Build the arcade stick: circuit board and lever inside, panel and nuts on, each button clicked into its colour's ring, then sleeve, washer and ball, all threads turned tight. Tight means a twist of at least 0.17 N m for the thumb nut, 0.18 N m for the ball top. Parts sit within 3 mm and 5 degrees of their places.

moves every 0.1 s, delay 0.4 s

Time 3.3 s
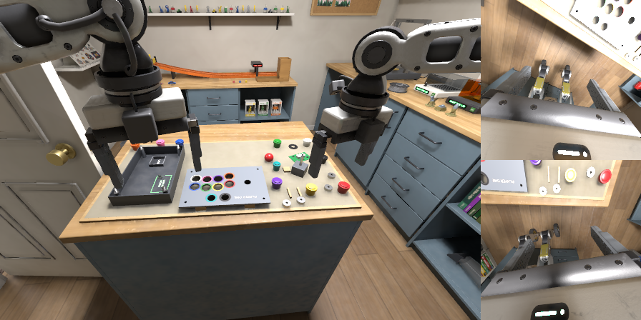C537 R549569332500600500595500533110e604505287 L465556313500600500594500533110e407515273

hold
R500503500 L500503500
R500510500e500509500 L500510500e500509500
R500518500e500518500 L500518500e500518500
R500523500e500522500 L500523500e500523500
R500523500e500522500 L500523500e500522500
R500519500e500521500 L500519500e500520500
R500512500e500516499 L500511500e501514500
R500504500
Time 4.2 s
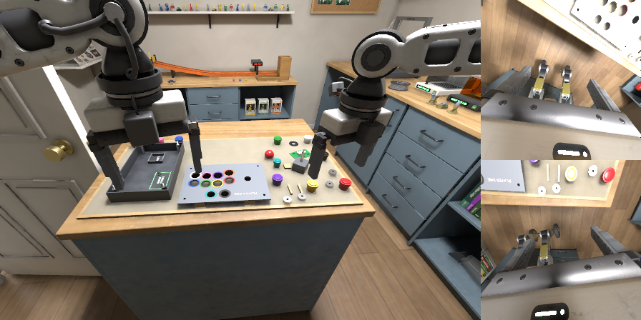C537 R549570332500600500595500533110e604504287 L465557312500600500594500533110e407515273

L500500500
hold
hold
hold
B502500504
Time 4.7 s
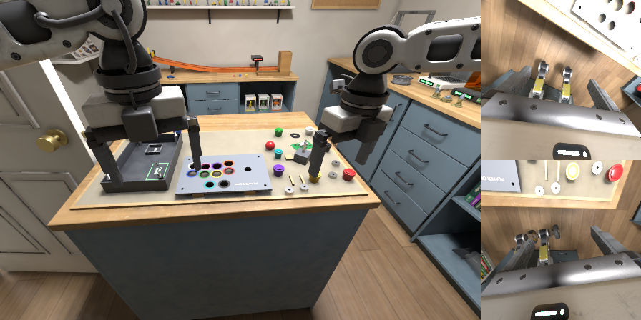C537 R549568332500600500595500533110e604505287 L465556312500600500594500533110e407515273

B507500518
B515500536
R498500501 L498501501 B521501550
R498500502 B523501554
B520501548
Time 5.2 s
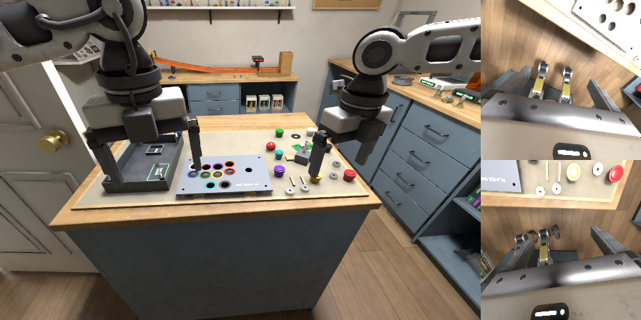C536 R549569332500600500595500533110e605505286 L465556313500600500594500533110e407515273

B514501534
R501500499 B507500515
R502500498 B509500504
B522500503
L500501502 B538500508
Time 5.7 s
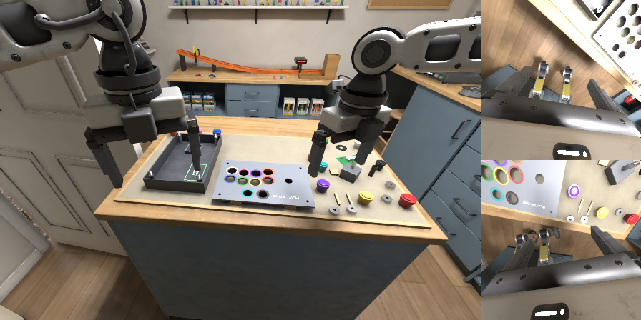C537 R548569332500600500595500533110e605504285 L465556312500600500594500533110e408515273

B549501511
R499501502 B554501512
B552501511
B544500510
B531500507
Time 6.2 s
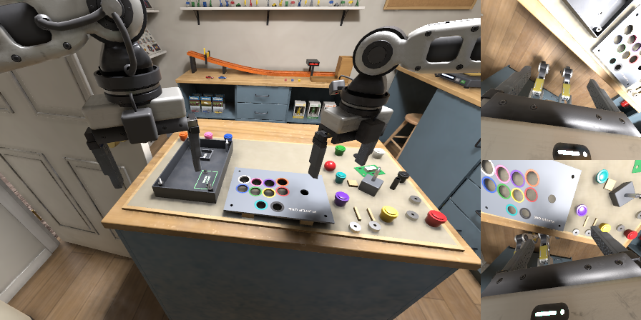C537 R549569332500600500595500533110e606505284 L465556313500600500594500533110e408515271

B514500503
hold
hold
hold
hold
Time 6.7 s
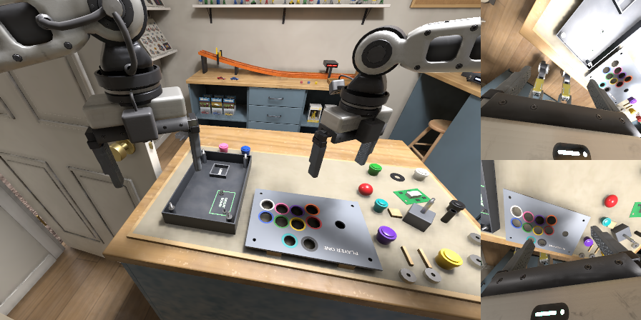C537 R549569332500600500595500533110e605504286 L465556312500600500594500533110e407515272

hold
hold
R506494501500496500460
R515490503500491500460
R532492506500482500460
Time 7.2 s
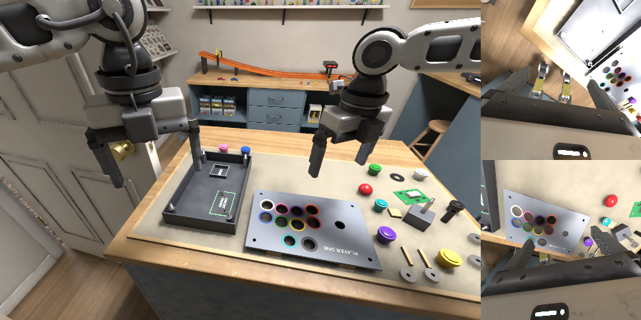C537 R549569332500600500595500533110e604504287 L465556313500600500594500533110e407515273

R546497510500473500460
R553500512500468500467
R554500511500467499500
R555500511500467499500
R555501511500467499500
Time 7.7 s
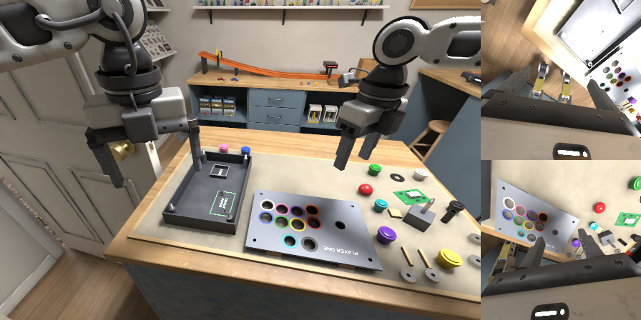C537 R559565334499600500586500551051e609509284 L465556313500600500594500533110e407515273

R554502511500468499500
R554503511500468498500
R553510510500469498500
R549520510500471499500
R540532508500476499500e500519497
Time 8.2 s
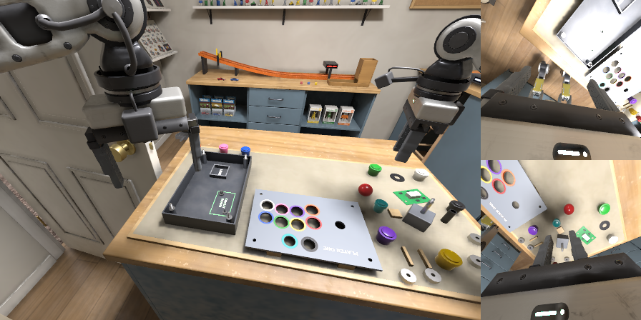C537 R588566340499600500541501591032e617530277 L465556313500600500594500533110e407515273

R529542506500482499500e500520495
R517548504500490499500e499523494
R508547502501496499500e499522494
R503536501e499516495
R501522500
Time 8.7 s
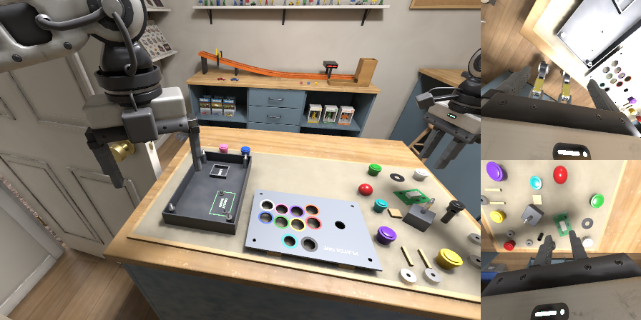C537 R612576344499600500491500600032e618542276 L465556313500600500594500533110e407515273

R500510500
R500504500
hold
hold
hold
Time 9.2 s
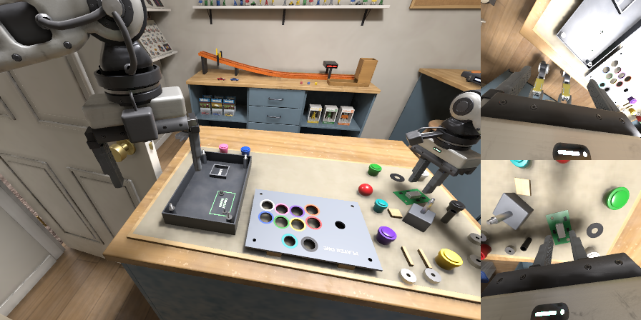C537 R615595345500600500485500599032e617551274 L465556313500600500594500533110e407515273

R500509500
R501518500
R501519500
R500514500
R499507500
R500502500
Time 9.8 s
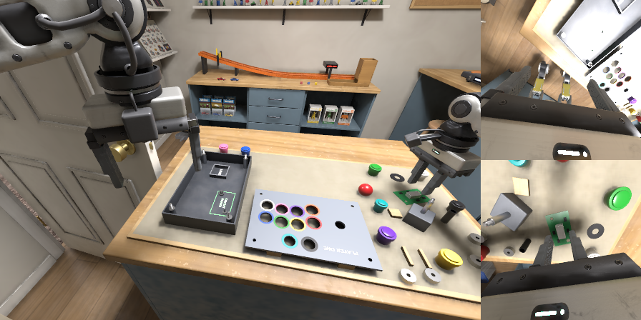C537 R615596345500600500485499599032e617552274 L465556313500600500594500533110e407515273

hold
R500500500500500500478
hold
hold
hold
